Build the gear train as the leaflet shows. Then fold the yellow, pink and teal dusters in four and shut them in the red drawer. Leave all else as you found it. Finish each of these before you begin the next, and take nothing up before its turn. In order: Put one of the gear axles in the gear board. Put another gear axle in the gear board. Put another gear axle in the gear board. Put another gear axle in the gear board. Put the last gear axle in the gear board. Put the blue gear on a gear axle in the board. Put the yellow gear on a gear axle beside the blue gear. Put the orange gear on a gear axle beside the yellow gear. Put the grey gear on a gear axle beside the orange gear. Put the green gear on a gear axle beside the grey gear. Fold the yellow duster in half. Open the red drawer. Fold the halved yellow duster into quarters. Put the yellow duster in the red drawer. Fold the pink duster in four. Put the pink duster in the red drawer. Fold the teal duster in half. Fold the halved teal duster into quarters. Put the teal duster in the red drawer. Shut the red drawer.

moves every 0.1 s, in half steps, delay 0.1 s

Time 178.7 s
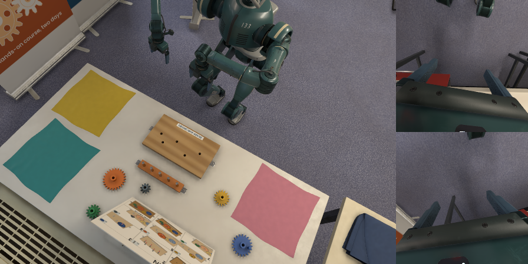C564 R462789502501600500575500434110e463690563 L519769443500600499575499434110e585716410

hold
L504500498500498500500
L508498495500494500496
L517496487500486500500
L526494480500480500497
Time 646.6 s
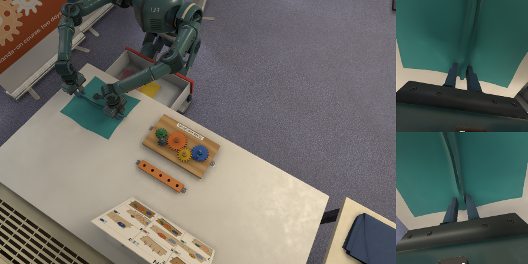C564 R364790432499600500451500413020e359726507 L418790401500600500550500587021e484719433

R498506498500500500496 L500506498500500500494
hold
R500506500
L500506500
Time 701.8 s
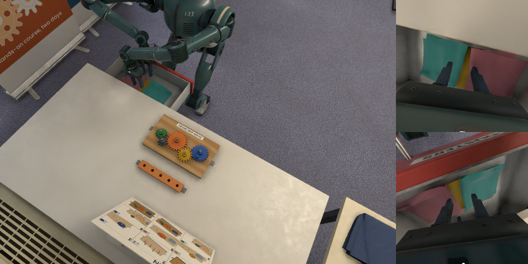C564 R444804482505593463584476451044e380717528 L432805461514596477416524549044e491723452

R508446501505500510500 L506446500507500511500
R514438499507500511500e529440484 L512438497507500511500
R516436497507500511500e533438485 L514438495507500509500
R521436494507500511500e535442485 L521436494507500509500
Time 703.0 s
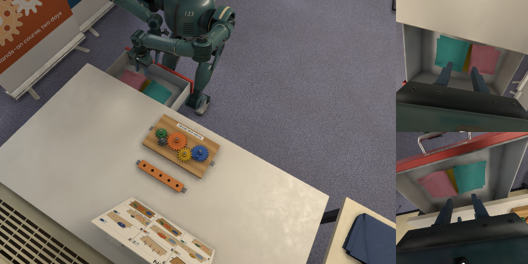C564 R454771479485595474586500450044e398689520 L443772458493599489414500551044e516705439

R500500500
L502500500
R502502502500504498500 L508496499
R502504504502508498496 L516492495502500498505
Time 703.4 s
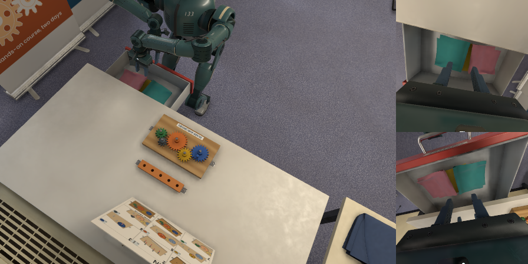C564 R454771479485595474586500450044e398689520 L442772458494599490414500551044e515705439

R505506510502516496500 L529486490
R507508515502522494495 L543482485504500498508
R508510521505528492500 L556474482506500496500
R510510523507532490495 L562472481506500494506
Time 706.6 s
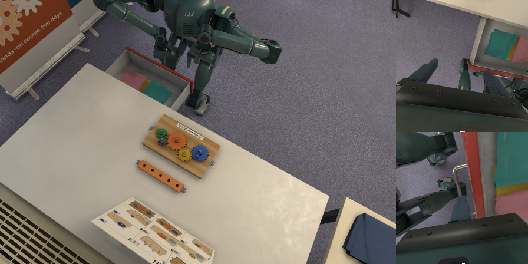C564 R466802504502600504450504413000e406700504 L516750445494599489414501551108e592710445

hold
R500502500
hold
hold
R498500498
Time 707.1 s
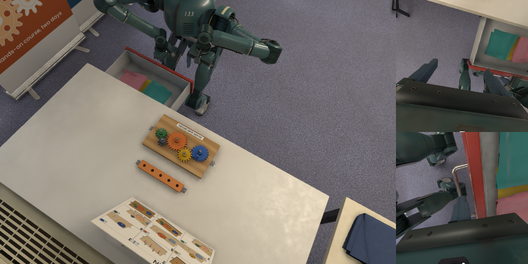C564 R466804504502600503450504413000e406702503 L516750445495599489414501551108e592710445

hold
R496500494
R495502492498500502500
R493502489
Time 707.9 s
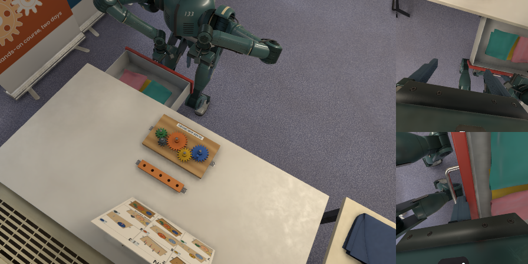C564 R464805500500600501450500413000e406701504 L516750445495599489414501551108e592710445

R482502469487500507500
R481502464487500507500
R481502464487500507500e506490500
R479502462487500507500e508490501
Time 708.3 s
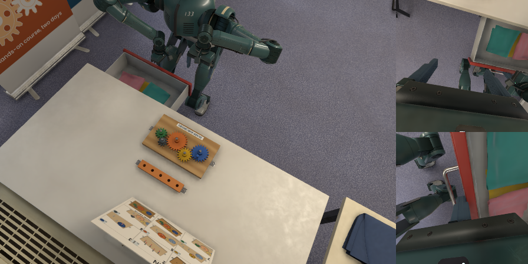C564 R461805495496600493450492413000e406701504 L516750445494599489414501551108e592710445

R479502464487500507500
R479502464485500507500
R481502464485500507500
R481502464487500509500
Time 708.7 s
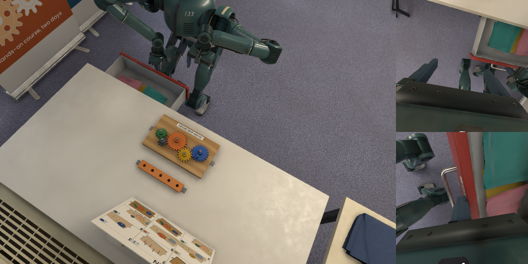C564 R457805489492598485451482415000e407699504 L516750445494599489414501551108e592710445

R481502464487500509500
R481502464485500509500
R481502462485500507500
R481504464485500507500
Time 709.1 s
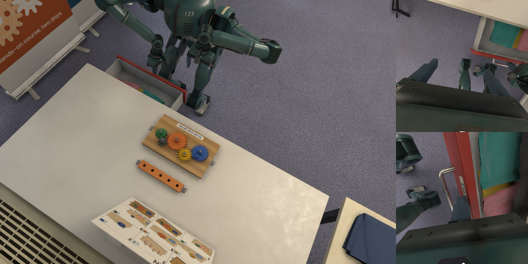C564 R453805482486596476452472417000e408699504 L516750445495599489414501551108e592710445

R481504464485500509500e509502493
R481504464485500509500e511502491
R479502462485500509500
R479504464485500509500
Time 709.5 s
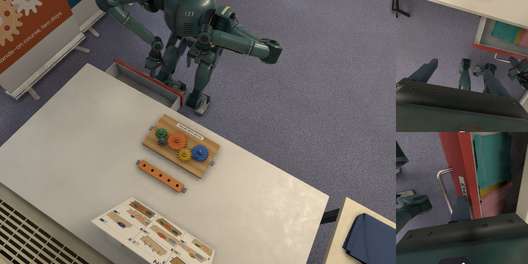C564 R449806475481592467454461420000e409700502 L516749445494599489414501551108e592710445

R481504464485500509500
R481504464485500509500
R481504464485500507500e492522495
R481502466487500507500e484530499
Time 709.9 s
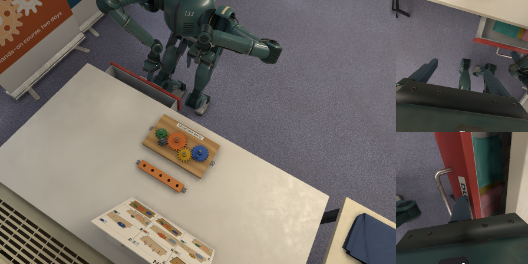C564 R446806469475587457457451424000e410702501 L516750445495599489414501551108e592710445

R481502466487502507500e484528499
R481502466489500507500e488524499
R482502469490500505500e486522501
R482502471492500505500e486522501
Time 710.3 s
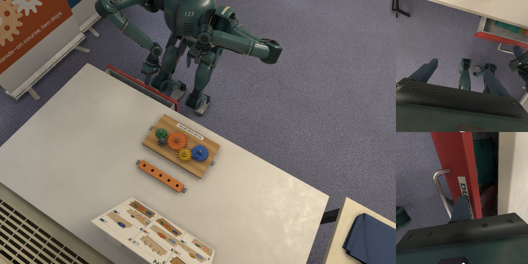C564 R442806463471582451460443429000e407707501 L516750445494599489414501551108e592710445

R482502471492500503500e486520503
R482504471494500504500e490516501
R482504471494500504500
R484504475496500504500
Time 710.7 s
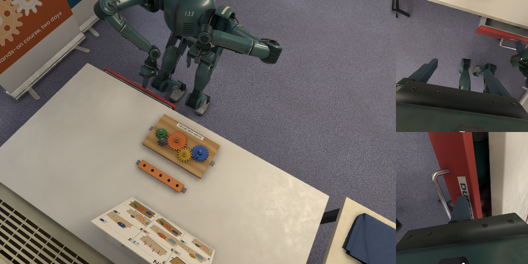C564 R439807457469579446461438432000e404710501 L516749445494599489414501551108e592710445

R486504477496500502500e490518503
R487504481e483522507
R489502481498502502500e486520505
R489502483
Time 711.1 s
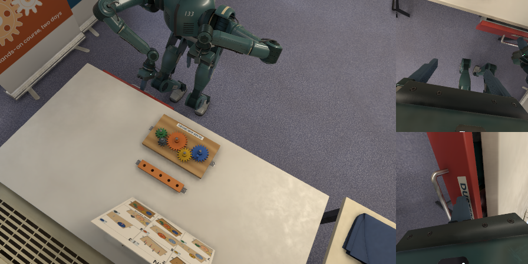C564 R437807454468577444462436433000e402713502 L516750445495599489414501551108e592710445

R489502483500500500500
R489502485
R491502485
R491502487
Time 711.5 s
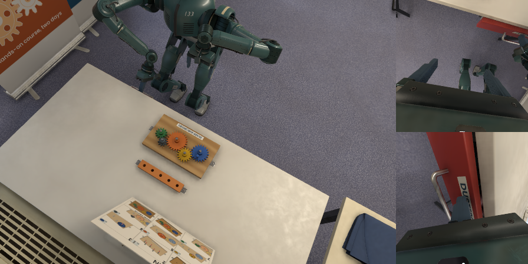C564 R436807451468577444462436433000e401714502 L516750445494599489414501551108e592710445

R493502487
R493502489
hold
hold
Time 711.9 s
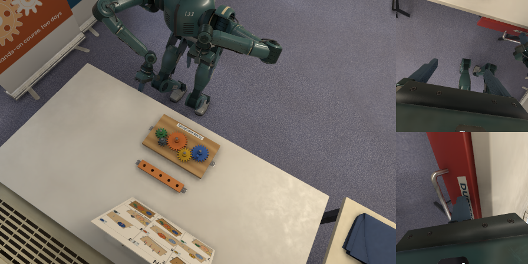C564 R435807449468577444462436433000e401714503 L516750445494599489414501551108e592710445

hold
R496502496
R494502494
R493502489
R493504489498500502500
R493504489
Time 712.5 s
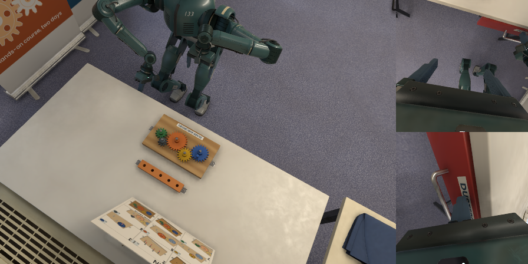C564 R434807448468577444462436433000e401714503 L516750445494599489414501551108e592710445

R493504489
R493504489
R493504489498502500500
R495504492
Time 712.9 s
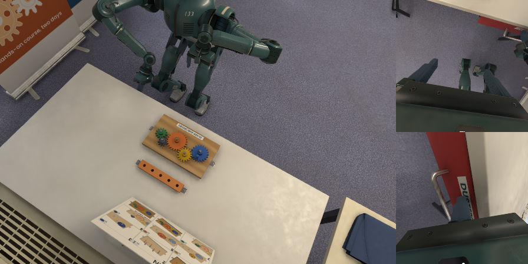C564 R433807447468576443463435434000e401715503 L516750445494599489414501551108e592710445

R495504492
hold
R496504494500500502500
hold
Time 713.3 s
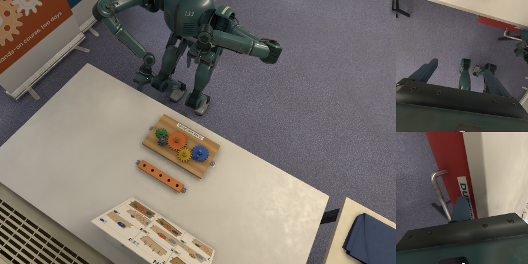C564 R433807446467575443462434435000e401715503 L516749446494599489414501551108e592710445

hold
R498502498
R500500500
R503496508502500498500
R509492517
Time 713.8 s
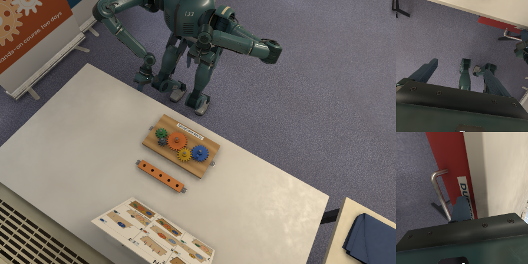C564 R433807446467575443463434435000e401715502 L516750445495599489414501551108e592710445

R516490523502500498500
R516488527502500498510
R516484531504500496507e502478506
R513478533506500496513e499472510
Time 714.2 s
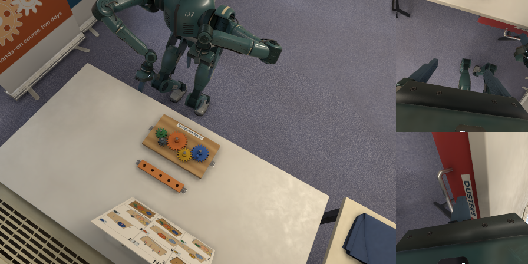C564 R435805450468576444462435434000e400713503 L516750445495599489414501551108e592710445

R513472537510500495500
R509466543513500493521
R506460547515500491500
R506454549517500491519
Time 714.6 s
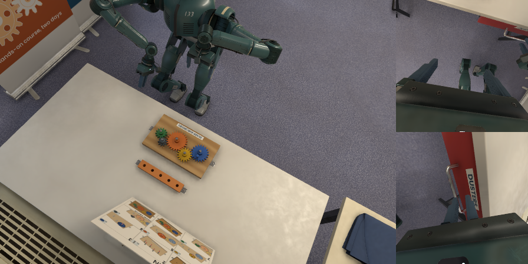C564 R438799458471581449460441430022e399707507 L516750445495599489414501551108e592710445

R502452550517498491500
R498452550517496491518e480452555
R492450548519494491500
R484446545519492493519
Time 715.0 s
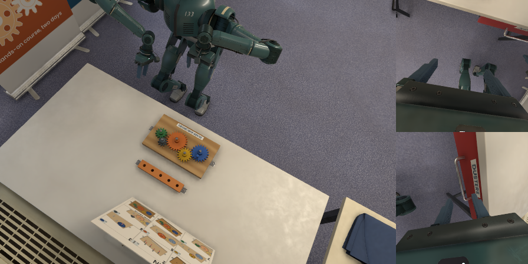C564 R438789469477588459457453423050e394697517 L516750445495599489414501551108e592710445

R475444542518488495500
R469442542518486495519
R467440542518484495500
R465440541518484495519
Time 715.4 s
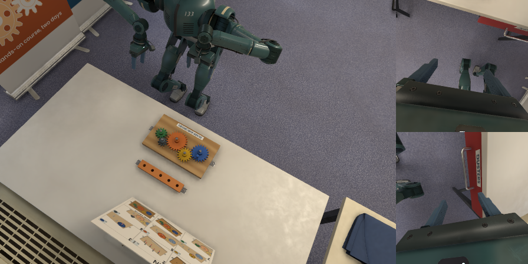C564 R433777478483594469462465414077e388691534 L516750445494599489414501551108e592710445

R465440541518482495500e480498581
R465442539518484495516e484500573
R469448536516486497500
R474456530514488497505
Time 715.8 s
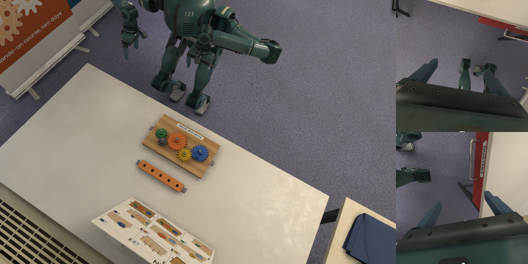C564 R426764486490597480472478407105e383690551 L516750445494599489414501551108e592710445

R480468523510490499500
R487480515506494500500
hold
R498498502502500500500
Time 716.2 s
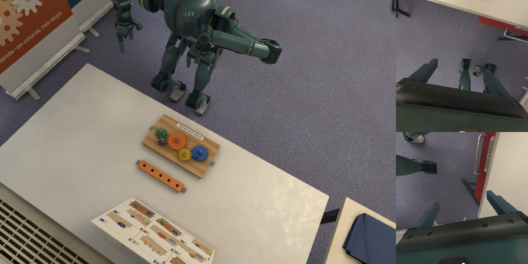C564 R422757491493599486479485403110e381692559 L516750445494599489414501551108e592710445

hold
hold
hold
hold
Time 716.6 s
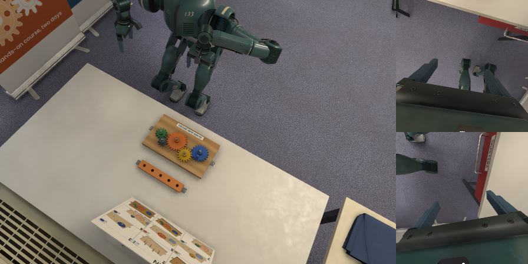C564 R422757492493599487479486403110e381692559 L516750445495599489414501551108e592710445

hold
hold
hold
hold
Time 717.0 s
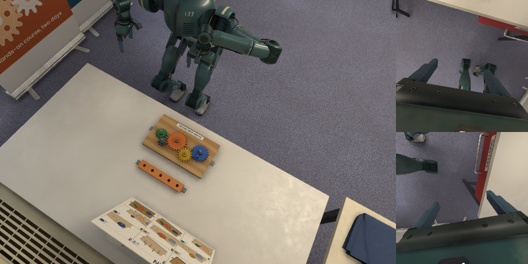C564 R422757492492599487479486403110e381692559 L516750445495599489414501551108e592710445

hold
hold
hold
hold
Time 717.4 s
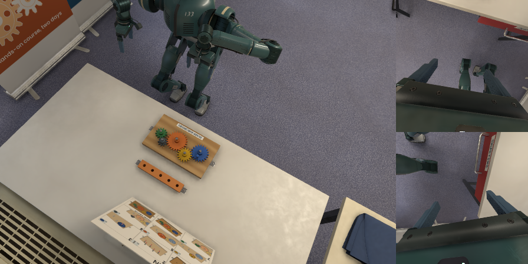C564 R422757492492599487479486403110e381692559 L516750445495599489414501551108e592710445

done
